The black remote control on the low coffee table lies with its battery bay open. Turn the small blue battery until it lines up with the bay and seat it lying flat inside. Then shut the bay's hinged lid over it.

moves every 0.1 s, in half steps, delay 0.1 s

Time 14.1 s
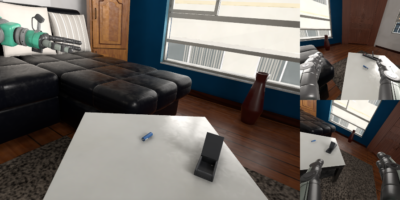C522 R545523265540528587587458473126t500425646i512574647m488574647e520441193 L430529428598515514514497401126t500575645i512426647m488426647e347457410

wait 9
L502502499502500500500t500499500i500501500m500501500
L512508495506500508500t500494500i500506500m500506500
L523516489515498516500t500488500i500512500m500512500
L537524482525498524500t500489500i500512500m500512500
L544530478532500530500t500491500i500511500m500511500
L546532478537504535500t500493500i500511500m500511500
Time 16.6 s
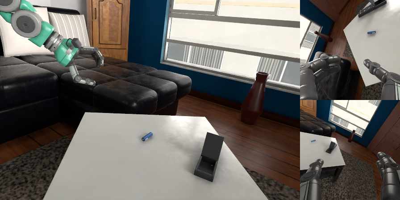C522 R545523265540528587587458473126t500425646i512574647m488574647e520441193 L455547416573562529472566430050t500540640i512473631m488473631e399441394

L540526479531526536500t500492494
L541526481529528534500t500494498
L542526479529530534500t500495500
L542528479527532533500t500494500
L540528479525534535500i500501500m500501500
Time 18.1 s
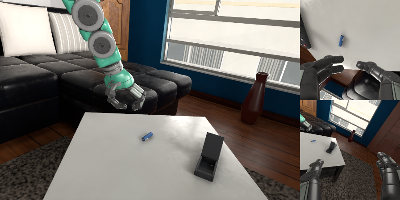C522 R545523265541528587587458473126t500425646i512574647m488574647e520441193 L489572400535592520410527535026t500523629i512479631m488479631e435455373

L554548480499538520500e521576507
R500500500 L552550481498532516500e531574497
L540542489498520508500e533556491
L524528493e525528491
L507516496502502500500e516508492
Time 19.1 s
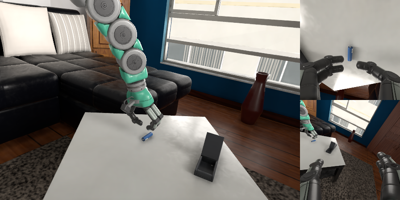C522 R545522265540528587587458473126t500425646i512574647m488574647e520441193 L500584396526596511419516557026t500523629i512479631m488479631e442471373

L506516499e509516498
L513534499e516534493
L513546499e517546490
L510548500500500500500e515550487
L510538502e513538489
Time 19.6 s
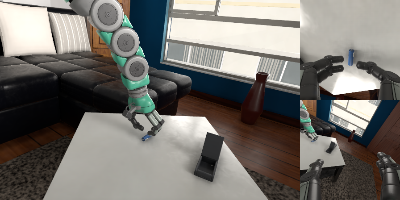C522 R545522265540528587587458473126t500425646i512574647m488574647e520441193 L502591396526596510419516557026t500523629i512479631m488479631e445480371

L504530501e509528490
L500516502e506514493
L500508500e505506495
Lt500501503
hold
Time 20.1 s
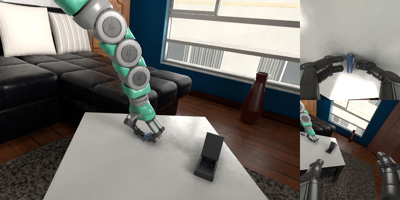C522 R545522265540528587587458473126t500425646i512574647m488574647e520441193 L503596396526596510419515557025t500521627i512479631m488479631e446483369

hold
L500504498t500501503i500502500m500502500
L502502499t500497502i500505500m500505500
Le502500499
Lt500497501i500505500m500505500
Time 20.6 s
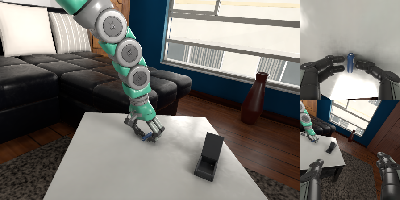C522 R545522265540528587587458473126t500425646i512574647m488574647e520441193 L503595396526596511419515557021t500519629i512482631m488482631e447482369

Lt500498501i500505500m500505500
R500500500 Lt500498501i500505500m500505500
Lt500497501i500505500m500505500
Lt500497501i500505500m500505500
Lt500502501i500500499m500505500
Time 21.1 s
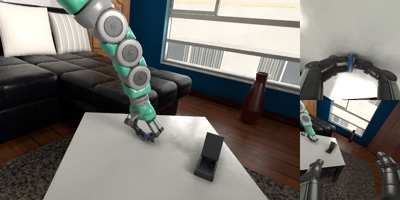C522 R545522265540528587587458473126t500425646i512574647m488574647e520441193 L503595396526596511419515557010t500515629i512488631m488489631e447482369

L499502498t500500499i500501499m500501499
L500492498t500498498i500503498m500502498
L503478495t500495498i500504498m500502498
L516458485501498496500e521448489
L533444473504498493500i500503499m500504498
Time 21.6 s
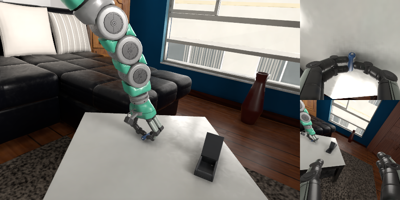C522 R545522265540528587587458473126t500425646i512574647m488574647e520441193 L503593395526596510419516557008t500515629i512490630m488490630e448479369

L549438456507494489500
L561444442508492485500m500503499
L569452432506490483500m500504498
L574460429507490479500
L572468431507490477500
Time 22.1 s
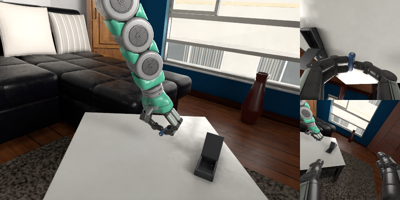C522 R545522265540528587587458473126t500425646i512574647m488574647e520441193 L520578380539590519418525552008t500515629i512490630m488490630e461463353

L570474430506490475500t500495498
L568484430506492473500t500495497i500503499
L568490432509494469500
L559496442508494473500m500505498e518532424
L543504457507496481500
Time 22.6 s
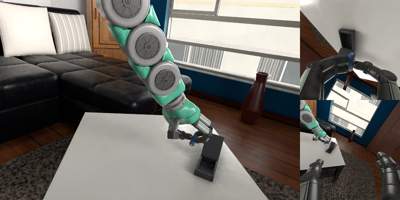C522 R545522265540528587587458473126t500425646i512574647m488574647e520441193 L538573363558577526423541549008t500515629i512490630m488490630e469465332

L524504477505498489500
L511504490
Lt500496498i500502500m500503498
L502500500
Li500502499
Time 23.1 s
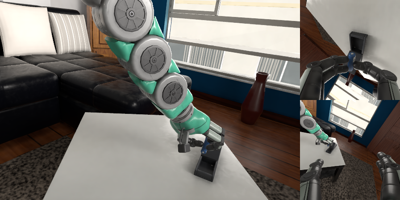C522 R545522265540528587587458473126t500425646i512574647m488574647e520441193 L542574360561574528425544549008t500515629i512490631m488490631e470468327

hold
hold
L506516501502496499500
L516534504504492499500
L516550504506490499500m500504498
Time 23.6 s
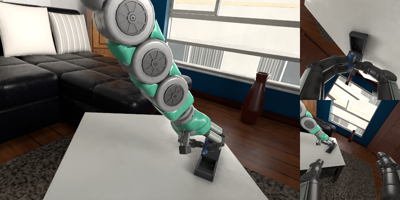C522 R545522265540528587587458473126t500425646i512574647m488574647e520441193 L543576360561573530424544548008t500515629i512490631m488490631e470469326

L509556506506490499500t500495497i500503499
L503546505
L500532502e493544486
L500522498m500505498e497522503
L497522497t500495498e499516514
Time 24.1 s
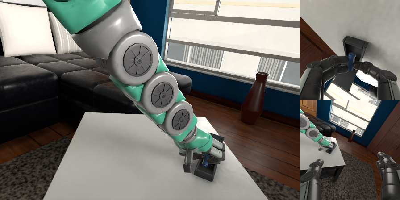C522 R545522265540528587587458473126t500425646i512574647m488574647e520441193 L545587362560572535422543545008t500515629i512490631m488490631e469487318

L498516500e498508516
Le499504512
L500502502
hold
hold
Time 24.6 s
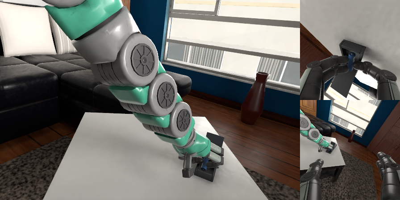C522 R545522265540528587587458473126t500425646i512574647m488574647e520441193 L545589362559572535422542545008t500515630i512490631m488490631e469488320

Lt500495497
hold
Lt500498499i500501500m500502499
Lt500501500i500499500m500499500
hold
Lt500503500i500498500m500498500
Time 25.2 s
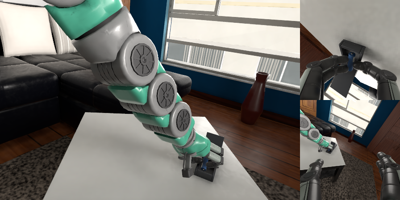C522 R545522265540528587587458473126t500425646i512574647m488574647e520441193 L545589362559572535422542545009t500515630i512489632m488490631e469488320

Lt500504500i500497500m500497500
Lt500506501i500495500m500494500
Lt500508501i500493499m500493499
Lm500495500
Lt500507502i500497500m500497500
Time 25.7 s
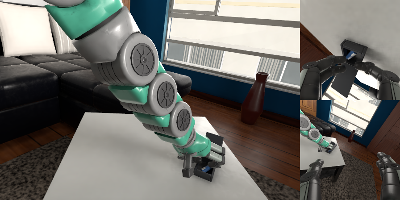C522 R545522265540528587587458473126t500425646i512574647m488574647e520441193 L545589362560572535422542545020t500520628i512482631m488483631e469488320

Li500499500
Lt500505502
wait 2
L499486494t500504503
L499470487
L501462480t500501501
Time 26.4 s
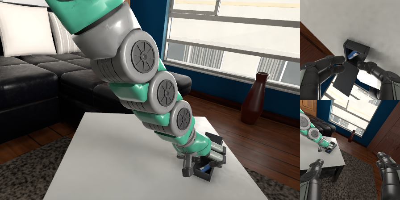C522 R545522265540528587587458473126t500425646i512574647m488574647e520441193 L545587361560572535422542545026t500524630i512481631m488481631e469487320

L500470475t500496499
L503482480500500500500t500495499
Lt500496499
hold
hold
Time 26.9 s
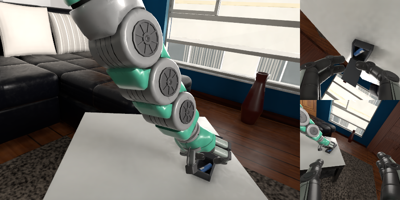C522 R545522265540528587587458473126t500425646i512574647m488574647e520441193 L545582357560572535422543546022t500520630i512481631m488481631e471479319

Lt500498503
hold
Lt500498503
Lt500497502
Lt500496502
Lt500497501
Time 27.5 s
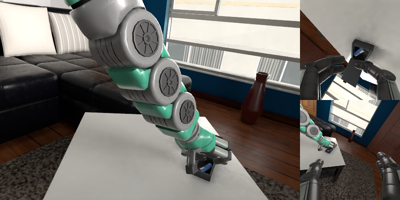C522 R545522265540528587587458473126t500425646i512574647m488574647e520441193 L545582357560572535422543545019t500517634i512481631m488481631e471479318

hold
Lt500500501
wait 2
Lt500498503
hold
Lt500497502
Lt500495500
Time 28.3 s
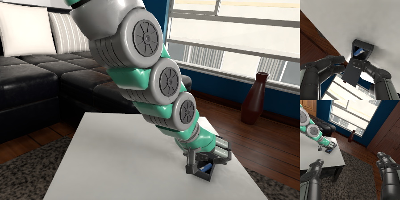C522 R545522265540528587587458473126t500425646i512574647m488574647e520441193 L545582357560572535422543545015t500513638i512481631m488481631e471479318

Lt500494500
Lt500494499
Lt500494498
Lt500493498
Lt500494498
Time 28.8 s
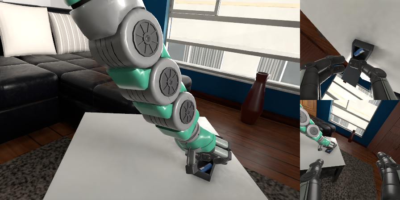C522 R545522265540528587587458473126t500425646i512574647m488574647e520441193 L545582357560572535422543545007t500505637i512481631m488481631e471479318

hold
hold
Lt500515495i500504500m500504500
Lt500518495i500498500m500498500
Lt500520496i500492500m500492500
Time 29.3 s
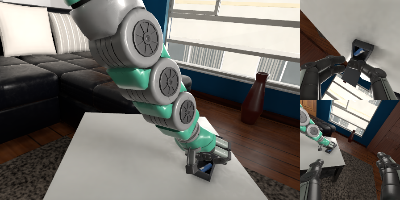C522 R545522265540528587587458473126t500425646i512574647m488574647e520441193 L545582357560572535422543545008t500508633i512483631m488483631e471479318

Lt500521498i500486500m500486500
Lt500520504i500483507m500483507
Lt500517509i500486509m500486509
Lm500491507
Li500496503
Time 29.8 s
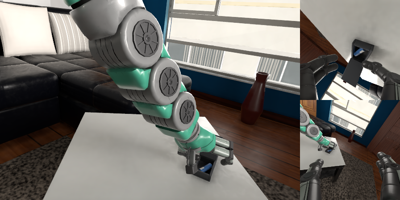C522 R545522265540528587587458473126t500425646i512574647m488574647e520441193 L545582357560572535422543545058t500538637i512463638m488463638e471479318

Lt500501501m500499501
hold
hold
hold
hold
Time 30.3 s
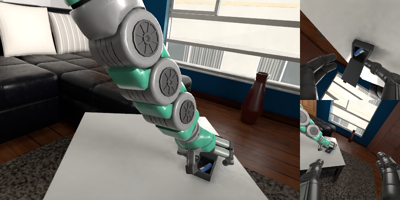C522 R545522265540528587587458473126t500425646i512574647m488574647e520441193 L545582357560572535422543545062t500540639i512461640m488461640e471479318

hold
L503496495498502501500t500505506i500496506m500496506
L510492492497506503500t500511507i500493506m500489507
L512490491495508505500t500510505i500491505
L514492491492510506500i500493502m500494502
L514492491492510506500
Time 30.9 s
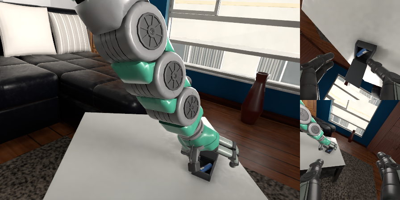C522 R545522265540528587587458473126t500425646i512574647m488574647e520441193 L546580355559574531422542547082t500551645i512452646m488451647e472477319

L514494491495508505500
L510498492497506503500
hold
L500500500
hold
hold
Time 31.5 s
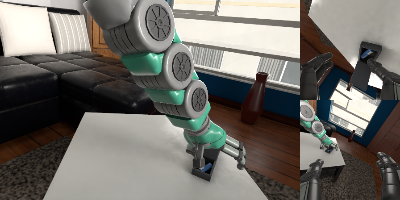C522 R545522265540528587587458473126t500425646i512574647m488574647e520441193 L549579353558577526424541550085t500551646i512450646m488449647e472476321

L503508503496502499500
L505514505495502497500
L503518505495502497500
L501516502495502495500
L500512502
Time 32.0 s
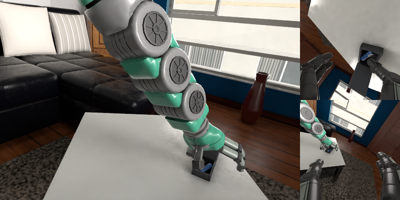C522 R545522265541528587587458473126t500425646i512574647m488574647e520441193 L550582354560577523425543550085t500551646i512450646m488449647e471478324

L502508500497502497500
L507502497
L509498498
L511496496
L511496498
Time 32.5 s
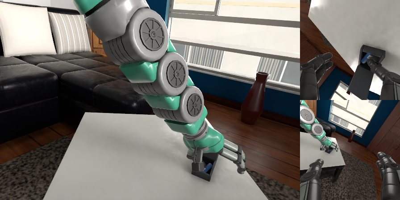C522 R545522265540528587587458473126t500425646i512574647m488574647e520441193 L550583354561576521426546550085t500551645i512450646m488449647e470481327

L511498496
L509498496
L507500497
L509500496
L510500494
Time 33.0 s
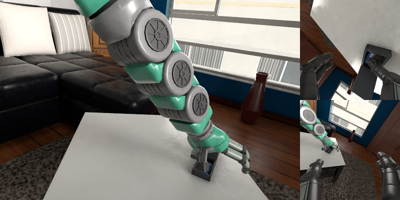C522 R545522265540528587587458473126t500425646i512574647m488574647e520441193 L553583353561576521426546550085t500552645i512450646m488449647e471482325

L509498498
L506494499
L504492499
L500486500
L498482501
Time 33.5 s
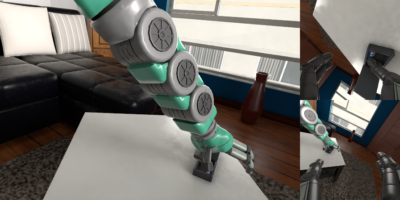C522 R545522265540528587587458473126t500425646i512574647m488574647e520441193 L555582353561576521426546550085t500552645i512450646m488449647e472482323

L500484502
L498494501
L498500500
hold
hold
L499482504
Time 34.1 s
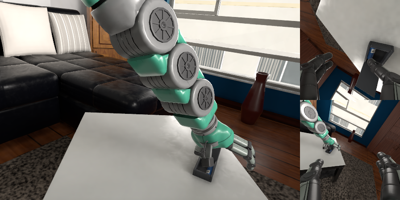C522 R545522265540528587587458473126t500425646i512574647m488574647e520441193 L554579353561576521426546550085t500552645i512450646m488449647e472478324

L498460508
L497436522500500498500
L497424532501500496500
L501430549499500494500
L509450556499502494500
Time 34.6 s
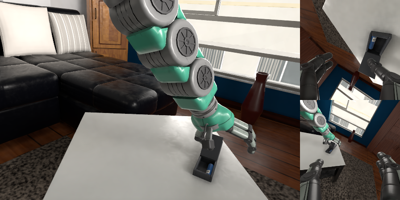C522 R545522265540528587587458473126t500425646i512574647m488574647e520441193 L553568356563575522427547550085t500552645i512450646m488449647e472466330

L519474560
L527496558
L527518552
R500500500 L519536540500500498500
L508536518
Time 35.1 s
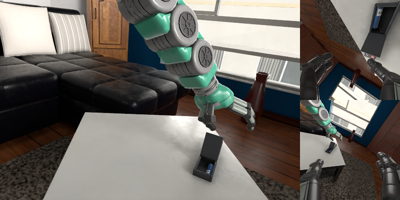C522 R545522265540528587587458473126t500425646i512574647m488574647e520441193 L558562371564574521428549550085t500552645i512450646m488449647e470468340

L499524496
R500500500 L487508470
L480492454
L474492446499500504500
L474500445497500505500
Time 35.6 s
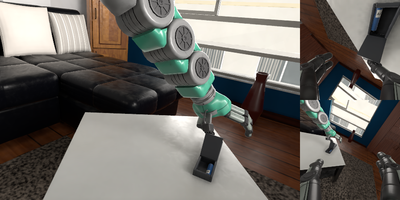C522 R545522265540528587587458473126t500425646i512574647m488574647e520441193 L556567367565573521429549550085t500552645i512450646m488449647e470469337

L476512443496500507500
L476526445495500511500
L482534453497500512500
L485542459497500512500
L489548469498500510500
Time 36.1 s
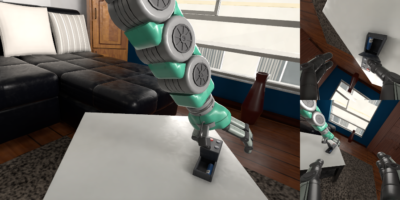C522 R545522265540528587587458473126t500425646i512574647m488574647e520441193 L551571354560577519426546549085t500552645i512450646m488449647e472467330

L493548478498500508500
L495538486
L497524493
L499512498
Lt500501500
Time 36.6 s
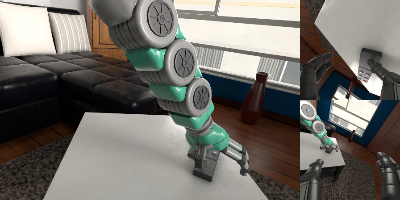C522 R545522265540528587587458473126t500425646i512574647m488574647e520441193 L549581350556581518423542549084t500551645i512450646m488449647e473475323

hold
hold
L499486498t500502500
L495464497
L486434497498500501500
